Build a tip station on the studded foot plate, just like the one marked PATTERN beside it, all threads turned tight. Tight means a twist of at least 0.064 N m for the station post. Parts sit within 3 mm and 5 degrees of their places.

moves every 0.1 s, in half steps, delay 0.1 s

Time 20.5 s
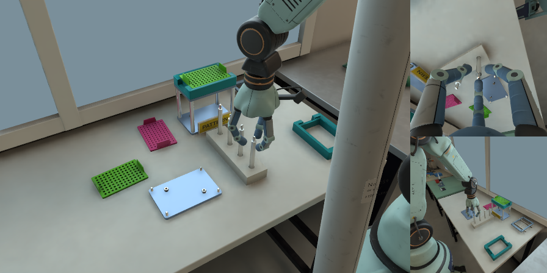C540 R524632403500600500449500414029t500477647i519511647m481511647e570504367

R500522500
hold
hold
Rt500506500i494497500m506497500
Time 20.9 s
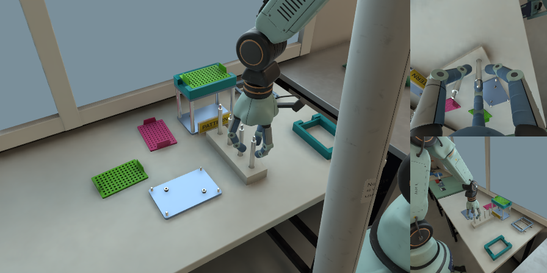C540 R524636403500600500449500414029t500477647i519511647m481511647e567506370

Rt500512500i490494500m510494500
Rt500512500
Rt500504498i494496497m506497497
Rt500503500i497498499m503498499
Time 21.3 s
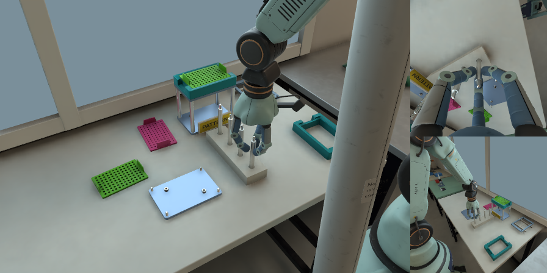C540 R524636403500600500449500414010t500488647i512507647m489506647e567506370

Rt500504498i495497497m505497497
Rt500508497i491495495m509495496
Rt500511495i486492492m513492493
R500496500t500508496i489493494m510494495
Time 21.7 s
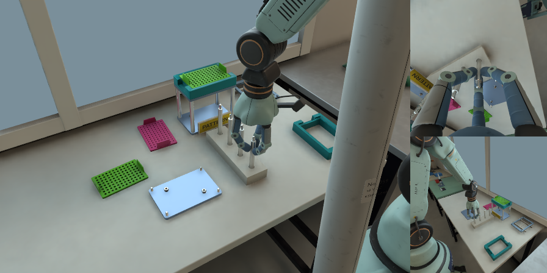C540 R524636403500600500449500414007t500488646i510506646m490505646e567506370

R500484500
R500470500
R500458500
R498454500500496500500t500509496m510495494
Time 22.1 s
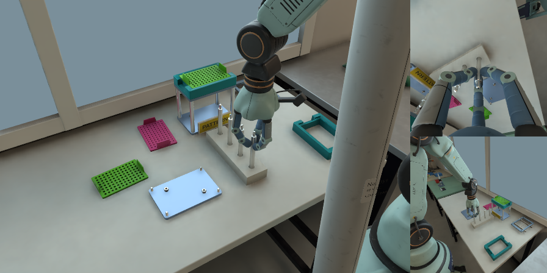C540 R524631403500600500449500414007t500489646i510506646m490505646e569504368

R491468494500482500500t500510495i488492493m512494493
R481486488500462500500t500511494i487491492m513493492
R467494480500436498500i486490491m514492492
R453496473500412498500t500511494
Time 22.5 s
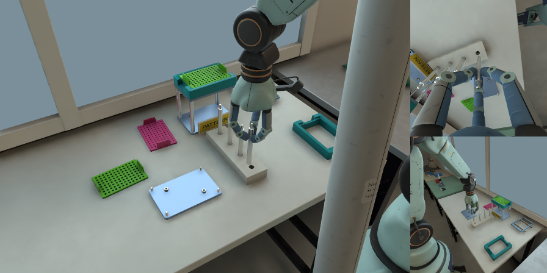C540 R521625401500600500468500405006t500489646i510506646m491505646e572503364

R448504466500398500500
R445510464498392500500
R448510466498394500500
R451510470498402500500
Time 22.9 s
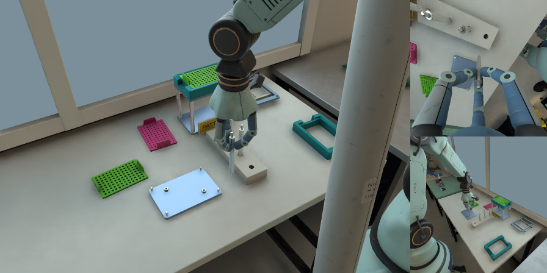C540 R510626394501600500543500410006t500489646i510506646m491505646e567504365

R462508475500424500500
R474504483500448502500
R488502492498474502500
hold
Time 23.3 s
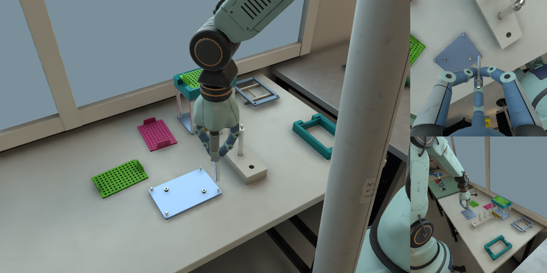C540 R503628389500600500581500442006t500489646i510506646m491505646e561506365

R500500500500500500500
hold
hold
R503506495
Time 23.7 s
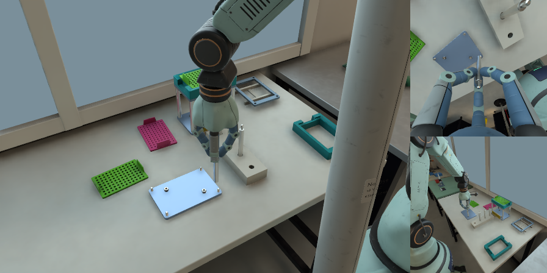C540 R503628389500600500582500443006t500489646i510506646m491505646e561506365

R507514492500498500500
R507518492
R505518493
R503516495
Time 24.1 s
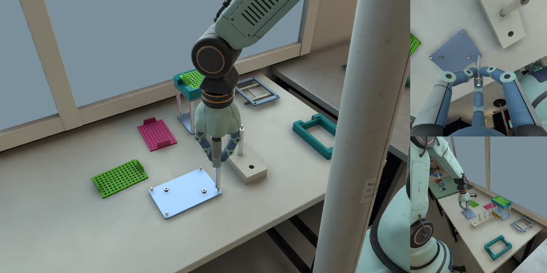C540 R504631388500600500583500444006t500489646i510505646m491505646e560506366

R502514500
R502512502
R503512504500504500500t500508496i489496494m509494494
R500508502500522500500i489497495m508494495
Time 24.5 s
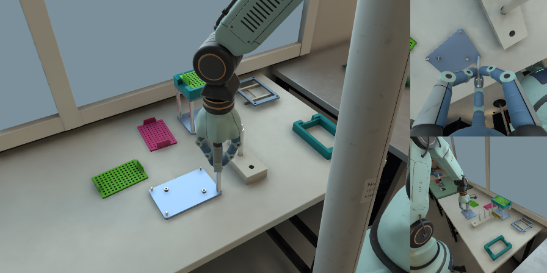C540 R504634388500600500582500443006t500489646i511504646m491506646e559507367

R500502500500546500500m509493494
R500500500500578502500
R500500500500602502500
R500500500500612500500i489495494m510493494
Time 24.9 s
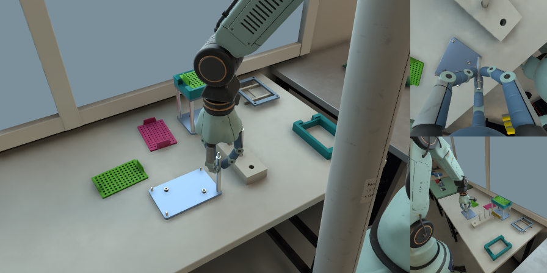C540 R504635388500600500550500413006t500489646i510505646m490506646e558507367

R500498500500612500500t500509495i487494493m512492493
R500500500500614500500t500510495i486493492m513491492
R502500500500616500500t500511494i485492491m514491491
R500500500500614500500
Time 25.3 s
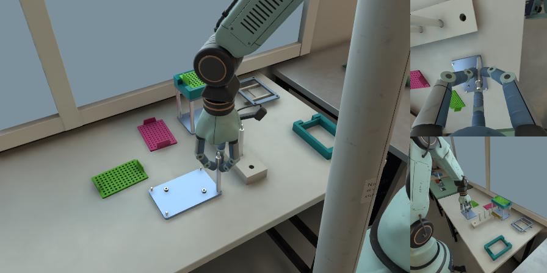C540 R504635388500600500466500406006t500489646i510506646m490505646e558507367

R500500500500612500500i486492491
R500500500500616502500
R500500500500616502500
R500500500500616500500
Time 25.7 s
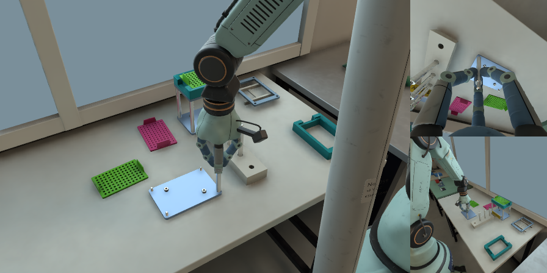C540 R504635388500600500407500463006t500489646i510506646m490505646e558507367

R500500500500616500500
R500500500500616502500
R500500500500616502500
R500500500500614500500
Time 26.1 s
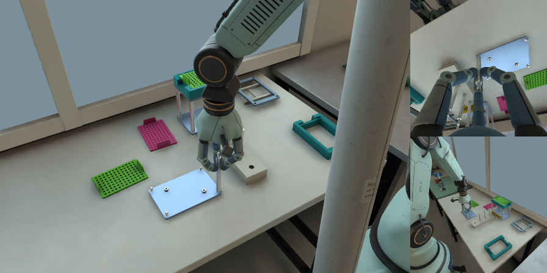C540 R504635388500600500412500548006t500489646i510506646m490505646e558507367

R500500500500612500500
R500500500500614502500
R500500500500614502500
R500500500500616502500
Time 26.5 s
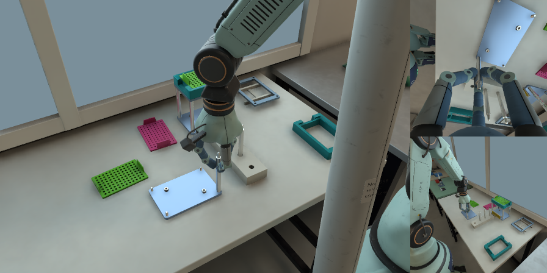C540 R504635388500600500479500598006t500489646i510506646m490505646e558507367

R500500500500614500500
R500500500500614500500
R500500500500616502500
R500498500500616502500
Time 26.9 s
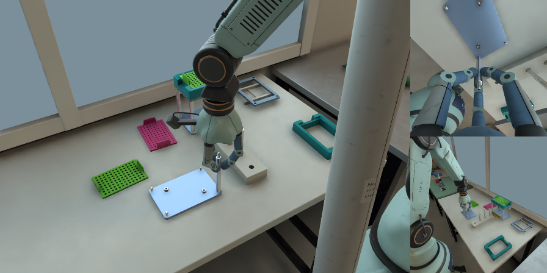C540 R504635388500600500561500580006t500489646i510506646m490505646e558507367

R500498500500616500500
R500500500500614500500
R500500500500606502500i487491492m515493491
R500498500500566500500
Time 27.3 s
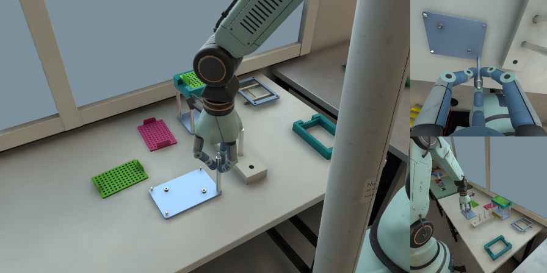C540 R504635388500600500600500506006t500489646i510506646m490505646e558507367

R500498500500524500500
hold
Rt500509495i488493493m512493493
Rt500507496i490494494m510494494
R500500500500498500500t500503499i497498498m503498498
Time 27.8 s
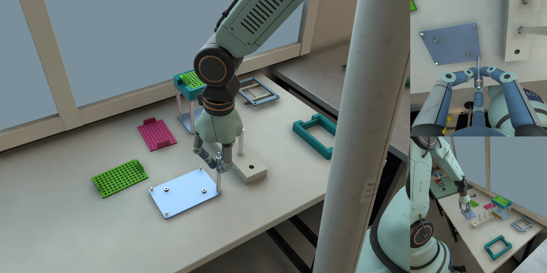C540 R504635388500600500599500486006t500489646i510506646m491505646e558507367

R500500500500492500500t500499500i501500500m499501500
R500500500500474500500t500497500i503502500m497502500
R500500502500454500500t500495500i504502500m496503500
R500500500500424500500t500493500i506503500m494504500
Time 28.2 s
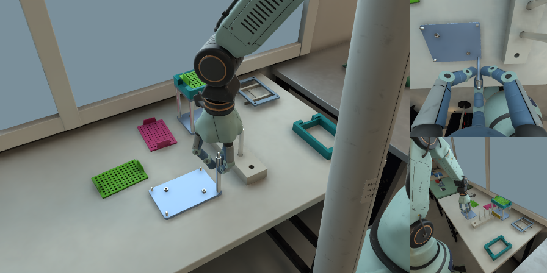C540 R504635388500600500600500500011t500487646i512507647m488507646e558507367

R500500500500398498500t500495500i504503500m495503500
R500500500500388498500
R500500500500386500500i501501500m499500500
R500500500500388500500
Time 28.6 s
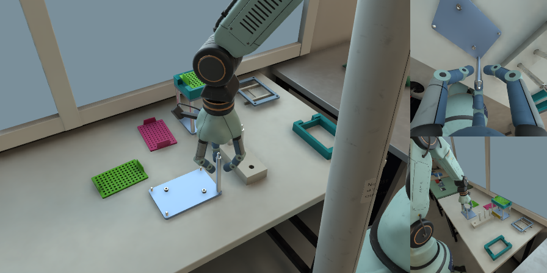C540 R504635388500600500573500568022t500481646i517510647m483510646e558507367

R502500500500384500500
R500500500500386500500t500500501
R500500500500386500500
R500500500500386498500
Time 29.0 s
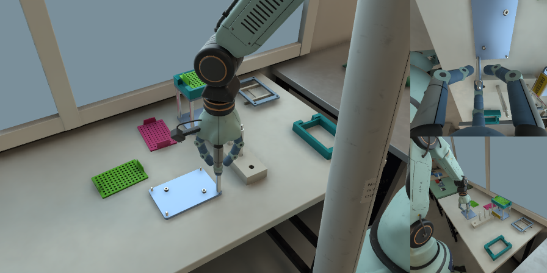C540 R504635388500600500496500600022t500481647i517510647m483509646e558507367

R500500500500384498500
R500500500500384500500
R500500500500386500500
R500500500500386498500
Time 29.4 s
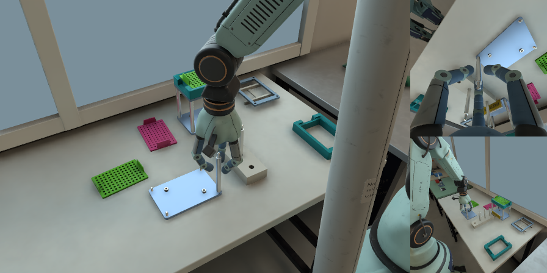C540 R504635388500600500420500561022t500481647i517510647m483509646e558507367

R500500500500386498500
R500500500500384500500
R500500500500388500500
R500500500500386500500
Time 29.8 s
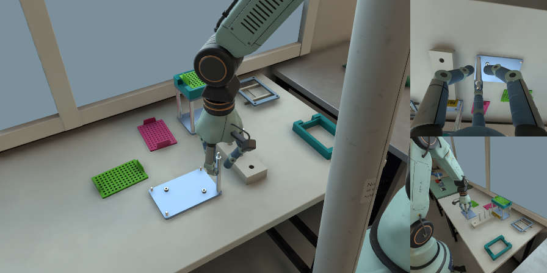C540 R504635388500600500402500479022t500481647i517510647m483509646e558507367

R500500500500384498500
R500500500500384498500
R500500500500386500500
R500500500500384500500
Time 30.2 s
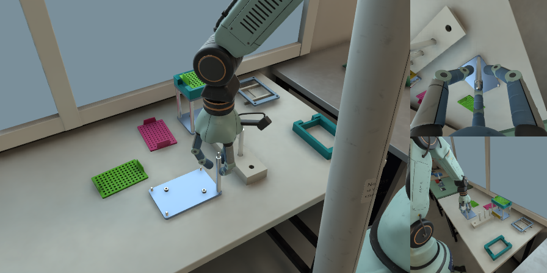C540 R504635388500600500452500412022t500481647i517510647m483509646e558507367

R500500500500384500500
R500500500500388500500
R500500500500388500500
R500500500500386500500
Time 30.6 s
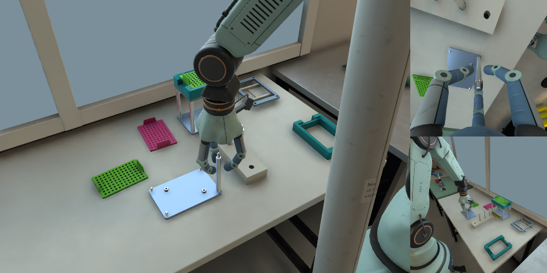C540 R504635388500600500537500407022t500481647i517510647m483509646e558507367

R500500500500394500500
R500500500502432500500
R500500500502478500500
R500500500500496500500
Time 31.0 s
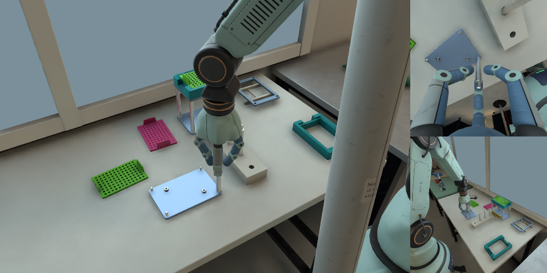C540 R504635388500600500584500445022t500481647i517510647m483509646e558507367

hold
hold
Rt500506500i496497500m504498500
R500500498500502500500
Rt500506500i496497500m504498500
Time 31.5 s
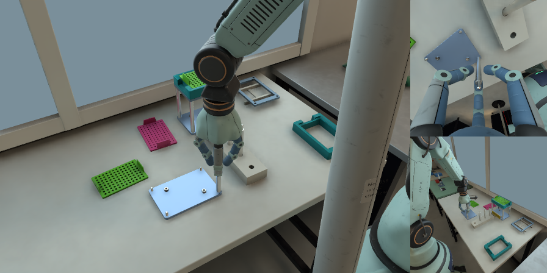C540 R504635388500600500584500446021t500482647i516509647m484509646e558507367

R500500500500502500500t500505500i495497500m504498500
R500500500500504500500i495498500m504498500
R500500500500514500500t500502499i498499499m502499499
R502500500500554500500t500506496i493496495m506497496
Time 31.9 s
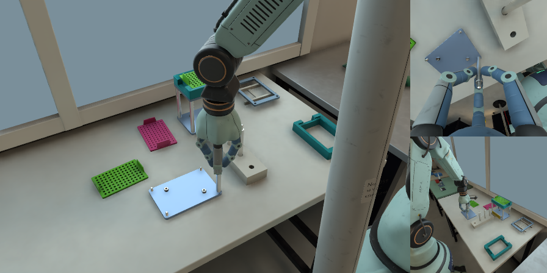C540 R504635388500600500583500444009t500488648i512506647m489507647e558507367

R502500500500596500500t500510494i489494492m510494493
R500500500500614500500t500511494i488494492m511493493
R500498500500618502500t500512494i487494493
R500498498500618502500
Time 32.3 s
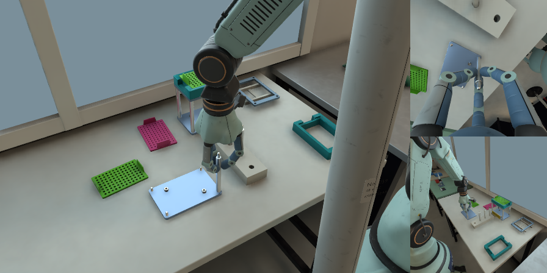C540 R504635388500600500536500407006t500489646i510505645m490506645e558507367

R500498498500616500500i487493493
R500498498500618500500
R500498498500620500500
R500498500500618502500
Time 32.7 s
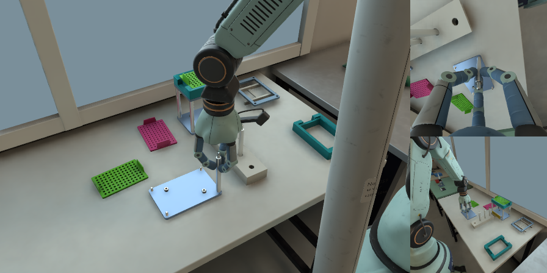C540 R504635388500600500450500413006t500489646i510505646m490506645e558507367

R500498500500620502500
R500498498500616502500
R500498498498618500500
R500498500498620500500
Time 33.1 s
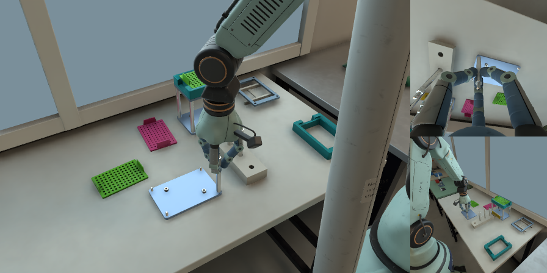C540 R504635388500600501401500484006t500489646i510505646m490506645e558507367

R500498500500618500500
R500498498500618502500
R500498498500618502500
R500498500500616500500
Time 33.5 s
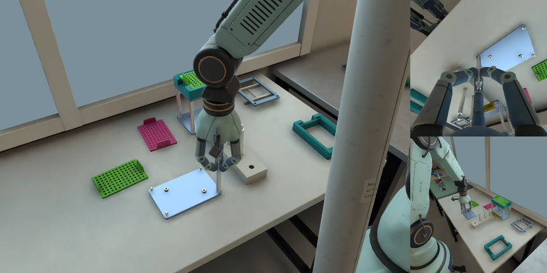C540 R504635388500600500426500567006t500490646i510506646m490506645e558507367

R500498500500620500500
R500498500500618500500
R500498500500618502500
R500498500500618502500i488492492m511492493
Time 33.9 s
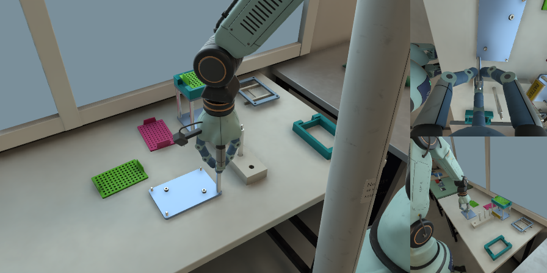C540 R504635388500600500505500600006t500490646i510506646m490506645e558507367

R500498500500616500500
R500498500500618500500
R500498500500618500500
R500498500500618500500
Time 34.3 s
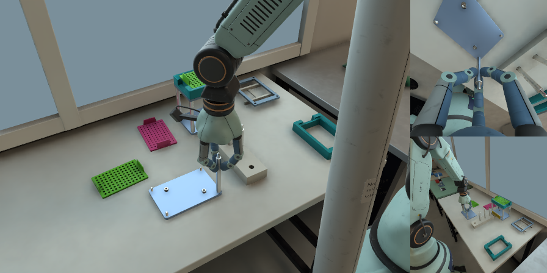C540 R504635388500600500581500559006t500490646i510506646m490506645e558507367

R500498500500610500500
R502496500500570500500
R502496500500526500500
Rt500510495i490493493m508494495
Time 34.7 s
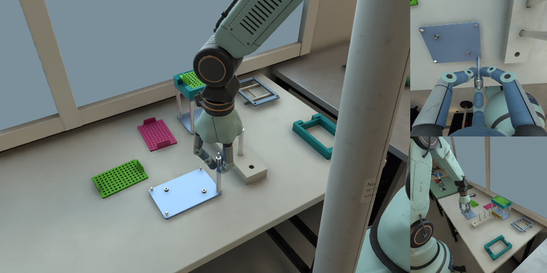C540 R504635388500600499599500490006t500489646i510505646m490506645e558507367

Rt500508496i492495495m506495497
hold
Rm506495496
R500498498502498500500t500504498i496497498m503497498
R500498500502496500500t500501500i499500500m500500499
